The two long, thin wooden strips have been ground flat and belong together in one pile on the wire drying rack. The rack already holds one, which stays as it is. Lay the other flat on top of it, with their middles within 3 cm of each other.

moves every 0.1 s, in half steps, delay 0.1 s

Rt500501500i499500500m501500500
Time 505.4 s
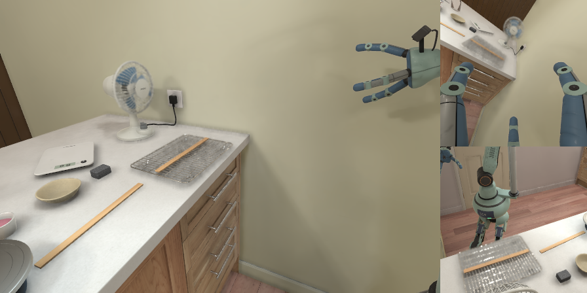C524 R592524407422529555555489583142t500418647i571541647m429541647e583482311

R496502499t500512500i490494500m510494500
R491504498499498502500
R475508493495492503500t500510499i491495499m509495499
R452516487490484502500t500507499i491495499m509495499
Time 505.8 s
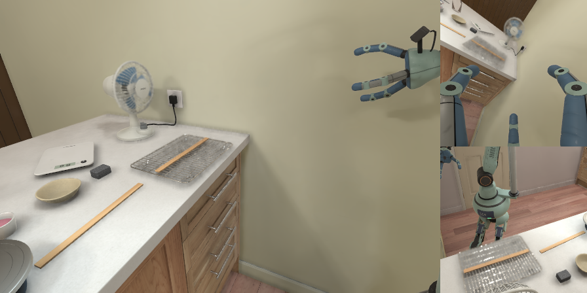C524 R590525406421529554554490584125t500429647i561535647m439535647e583482311

R431524481486478502500t500506500i490495500m510495500
R415530475483474502500t500505500i490494500m510494500
R406532473480470499500t500506500i489494500m511494500
R403532474481468495500t500507500i490494500m510494500
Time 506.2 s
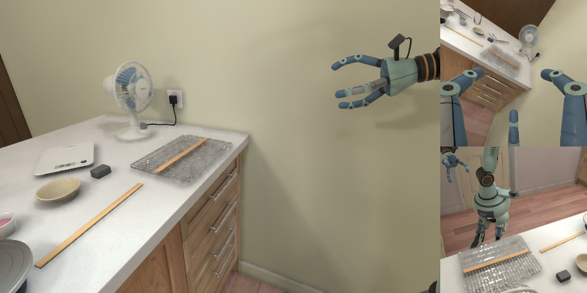C524 R574530402413533536539501592103t500437647i550529647m450529647e589481306

R400530474482466493500t500508500i490494500m510494500
R399532473485466490500t500509500i490494500m510494500
R400532474489466488500t500509500i490494500m510494500
R399530473493468489500t500509500i490494500m510494500
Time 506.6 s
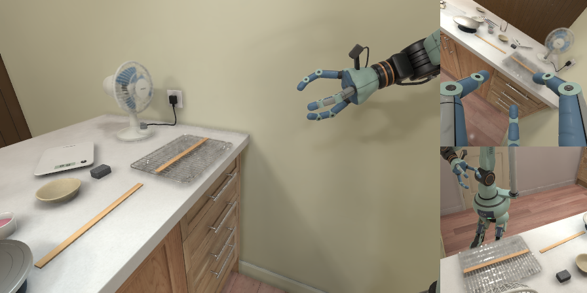C524 R552538395409541509515511598078t500447647i538522647m462522647e602479308

R399530473498470490500t500511500i490494500m510494500
R400532474501470493500t500512500i491495500m509495500
R398532474505470494500t500512500i496497500m504497500
R398530474508470496500t500512500i497498500m503498500
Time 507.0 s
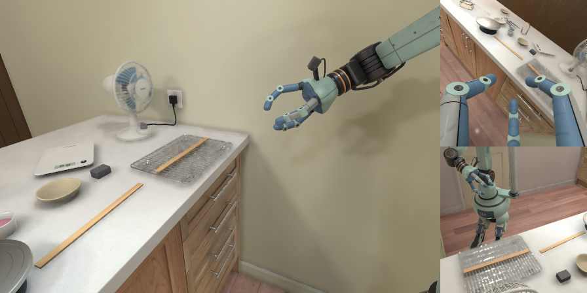C524 R530545389413548488493512599051t500461647i527516647m473516647e609477320

R397528471513472500500t500502500i495497499m505497499
R399530473515474504500t500508497i485492494m515492494
R397530471518474507500t500504499i496498499m504498499
R397530471519476508500t500511497i491495496m509495496
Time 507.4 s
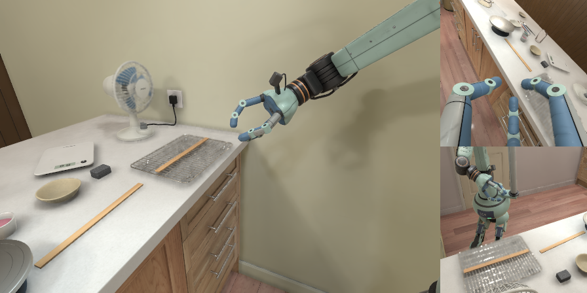C524 R508552382417550474472503596031t500470645i518510644m482510644e606479334

R397528471521476509500t500500502i508504503m492504503
R397528471520474511500i507504503m493504503
R396528473521474509500
R396528473524476509500
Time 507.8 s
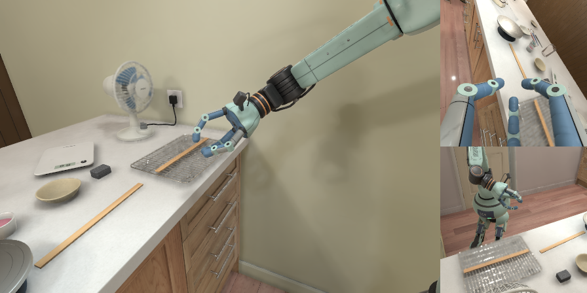C524 R486558376420550466454487588037t500472647i522513646m478513646e595483345

R397528471525476507500
R397528471525474504500
R396526473524474502500
R393526473524474499500
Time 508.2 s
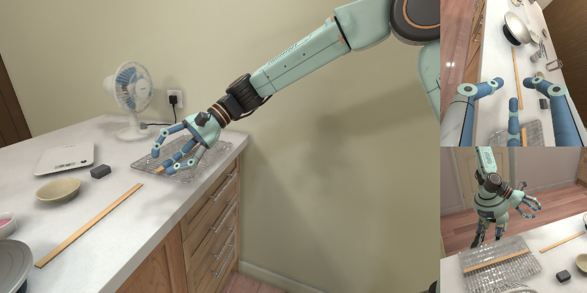C524 R464564369426554460439471574039t500472647i524514647m476514647e579490353

R394528472525476494500
R396530470526476493500
R399530473523480490500
R403534474518484487500
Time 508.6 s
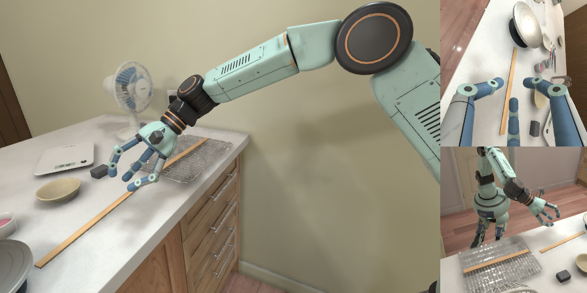C524 R442570363437565458425463554039t500472647i524514647m476514647e560501356

R416536477514490486500
R429536479510494488500
R447532486506498489500
R463530491502500494500
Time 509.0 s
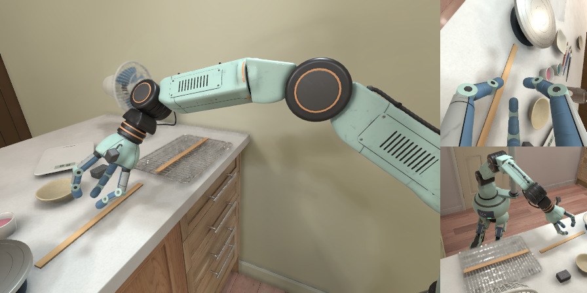C524 R425579358448575460417467545039t500472647i524514647m476514647e541520354

R478524495501500498500
R490514497
hold
R500500500
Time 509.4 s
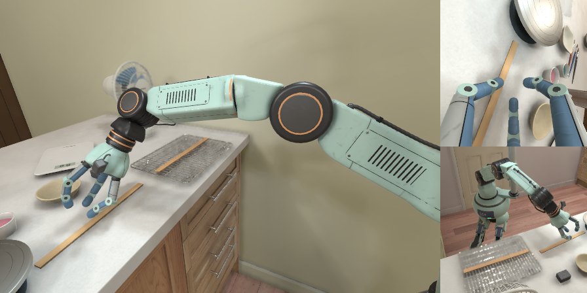C524 R421583357449577460417468545039t500472647i524514647m476514647e535529353

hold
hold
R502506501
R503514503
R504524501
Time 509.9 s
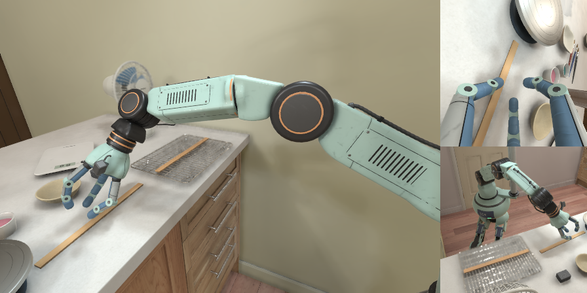C524 R421584357449576460417468545039t500472647i524514647m476514647e535528353

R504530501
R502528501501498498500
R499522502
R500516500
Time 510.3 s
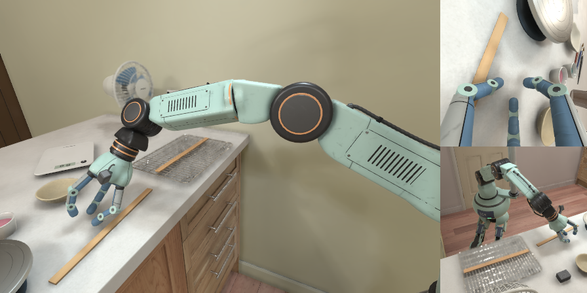C524 R422589357450577460416468544039t500472647i524514647m476514647e535529354

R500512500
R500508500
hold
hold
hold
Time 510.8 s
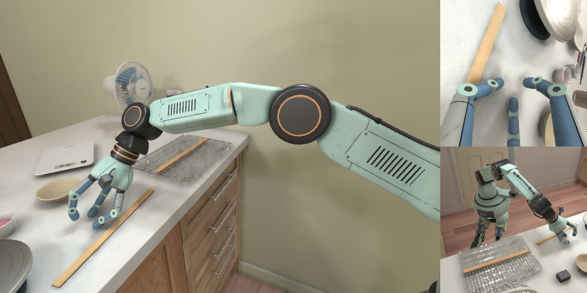C524 R422591357450577460416468544039t500473646i524514647m476514647e535530354

hold
R502498501
R506490499504500498500
R514480498510500490500
R522474498518498484500
R525478497522498479500
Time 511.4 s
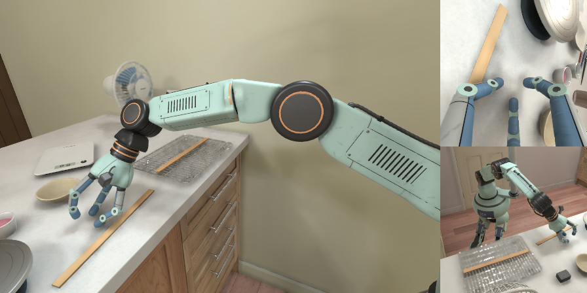C524 R423589357452580463415469543039t500472647i524514647m476514647e535528353

R527486496524498476500
R525496497526498474500
R525500497526498474500
R522504498526498474500
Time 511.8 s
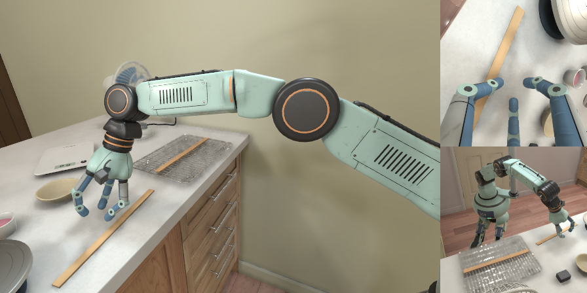C524 R429586357467592477410477537039t500472647i524514647m476514647e534527348

R520506498524498476500
R518514497524498476500
R518518497524498476500
R514520496518500484500
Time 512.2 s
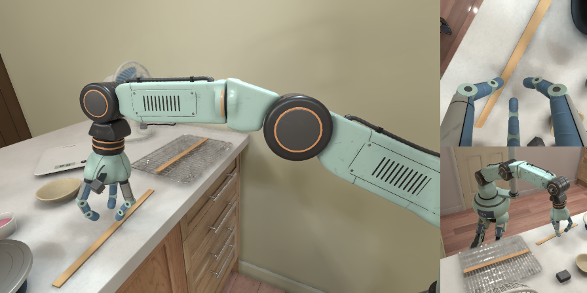C524 R434588357485599494406487532039t500472647i524514647m476514647e529533342

R508522499509500492500
R504516501
R502514501
R500508500
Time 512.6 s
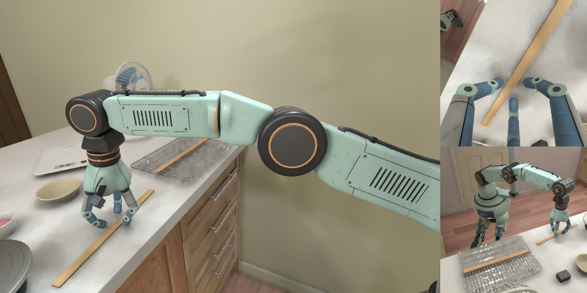C524 R437592357493600503405492531039t500472647i524514647m476514647e527537340

R500506500
hold
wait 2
Rt500504500i495497500m505497500
hold
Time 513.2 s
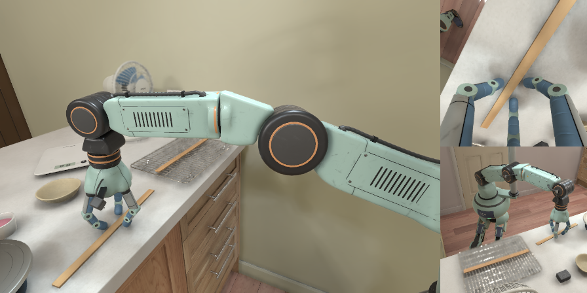C524 R437593357493600502405492531039t500473646i524514647m476514647e527536340

Rt500504500i495497500m505497500
Rt500504501i495497500m505497500
Rt500504501i495497500m505497500
Rt500505500i495497500m505497500
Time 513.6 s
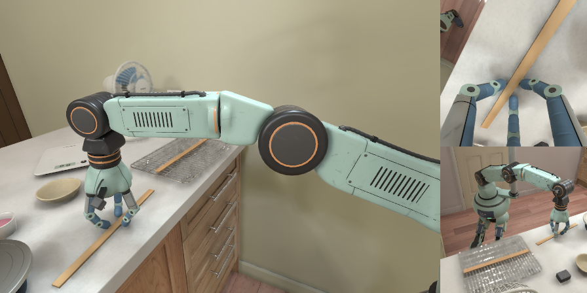C524 R437593357493600502405493531028t500477646i518511647m482511647e527536340

Rt500506500i495497500m505497500
Rt500506500i495497500m505497500
Rt500500499i494497499m506497499
Rt500499499i494496499m506496499
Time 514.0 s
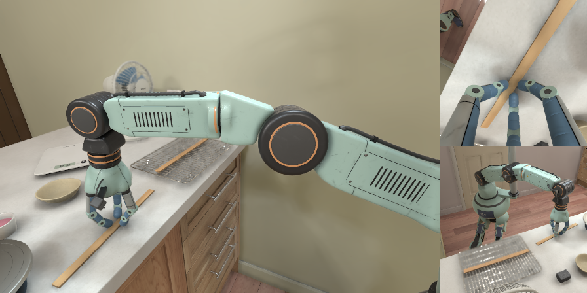C524 R437593357493600503405492531018t500482647i514508648m486508648e527536340

Ri494496499m506496499
Ri494496499m506496499
Ri494495499m506495499
Ri496497498m504497498
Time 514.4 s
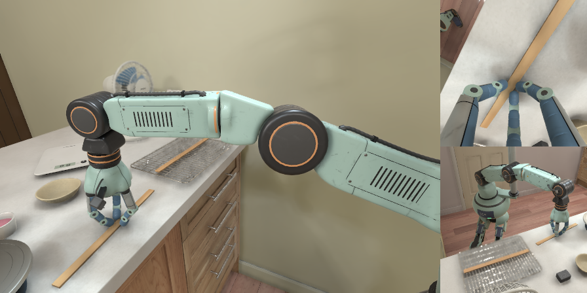C524 R437593357492600503405492531014t500480647i510507648m490507648e527536340

Rt500506498i492494495m508494495
Rt500507497i491494494m509494494
R501504498
R501500498
R500494500500500500500
R497486500500500503500t500506498
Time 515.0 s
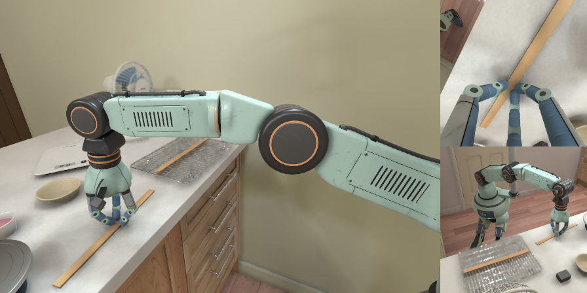C524 R437593357493600503405492531008t500481646i506506647m494506647e527536340

R496482502502500504500t500505498i492495495m508495495
R496476502502500507500t500507498i491494495m509494495
R494476501502500510500t500508497i490494494m510494494
R494476501502500510500i489494493m511494493
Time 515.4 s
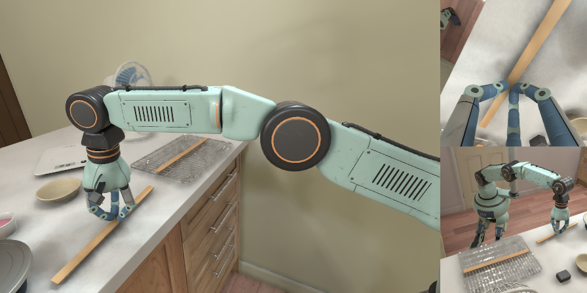C524 R436589358490599504405489531006t500482646i506504646m494504646e528534340

R496482502502500507500t500510495i488493492m512493492
R496490502i487492491m513492491
R499496502
R500498500
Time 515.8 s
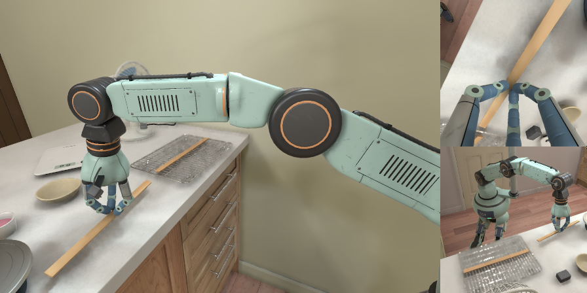C524 R435585358485599505406484530005t500482646i506504646m494504646e530529340

hold
hold
hold
R502496501
R502488504
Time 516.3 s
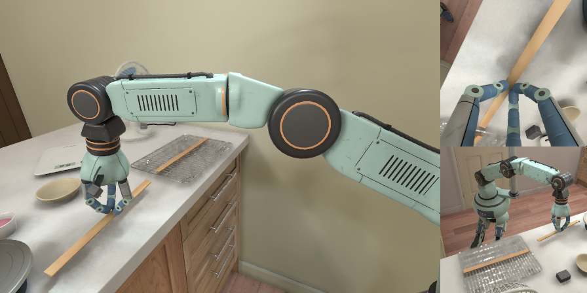C524 R435585358485599505406484530005t500482646i506503646m494503646e530529340

R506476515
R513464528
R524460553500504503500
R534464573502506504500
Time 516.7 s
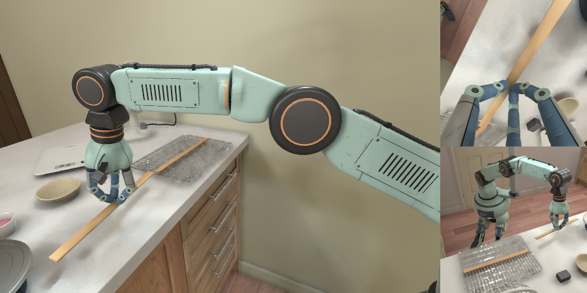C524 R437579362484599505406484531005t500482646i506503646m494503646e531528341

R544472589503506505500
R547482594502508507500
R552488595502508507500
R552494595505508507500
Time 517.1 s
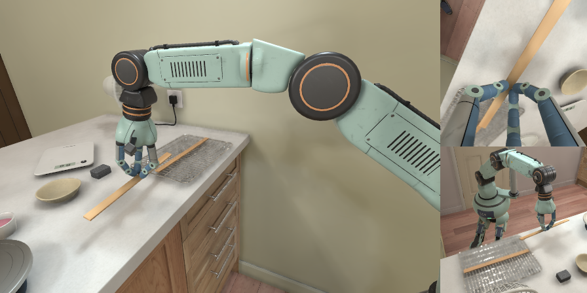C524 R446574382480598508409479536005t500482646i506503646m494503646e540518349

R552498595505508507500
R553500594503508505500
R555504595503508505500
R554506592502508507500
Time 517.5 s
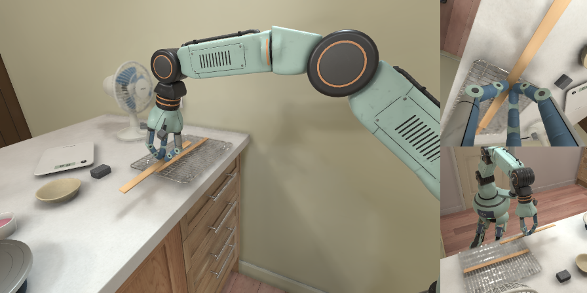C524 R458573402476596512412474540005t500482646i506503646m494503646e550510356

R554506592501508506500
R554508592502506504500
R551512584503506503500
R543514571503504503500
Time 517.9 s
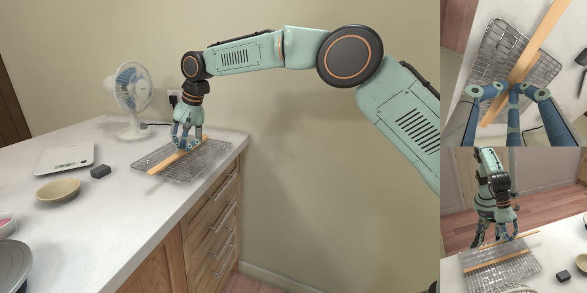C524 R470575422473595514416470544005t500482646i506503646m494503646e558508364

R533514557
R522512540502502501500
R512508523
R505502509
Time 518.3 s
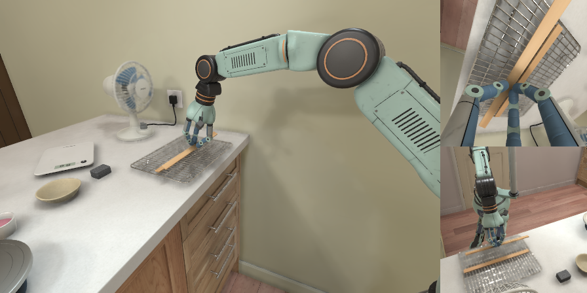C524 R476578433472595515417468545005t500482646i506503646m494503646e561509368

R503500503
hold
R500500500
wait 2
R495500503
R490500510
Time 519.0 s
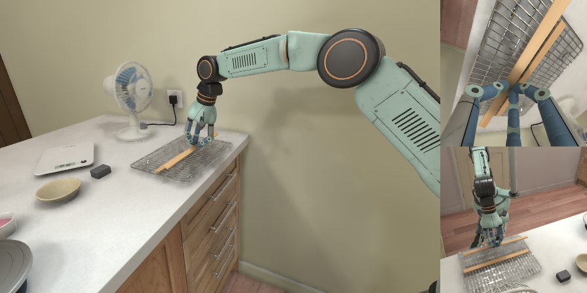C524 R477578434472595516417468545005t500482646i506503646m494503646e561509369

R479500519
R470500527
R465504531498500499500
R466510529
